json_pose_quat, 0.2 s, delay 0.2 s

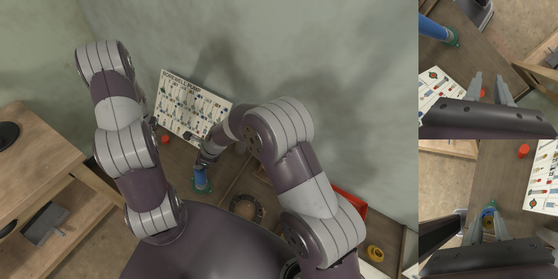R 307 211 243, -6 33 -94, 98 18 1, 27. L 307 437 247, -14 -7 -99, -42 91 -1, 29. Base. Head 24 56. Camera 7 33 923, 51 23 -83, 41 -91 0
{"right": {"position": [0.307, 0.211, 0.243], "rotation": [0.131, -0.630, -0.758, -0.112], "gripper": 0.027}, "left": {"position": [0.307, 0.437, 0.247], "rotation": [0.078, 0.216, -0.973, 0.020], "gripper": 0.029}, "base": [0.000, 0.000, 0.000], "head": [0.420, 0.977]}

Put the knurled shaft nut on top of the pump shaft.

{"right": {"position": [0.307, 0.212, 0.227], "rotation": [0.131, -0.630, -0.757, -0.114], "gripper": 0.023}, "left": {"position": [0.307, 0.437, 0.248]}}
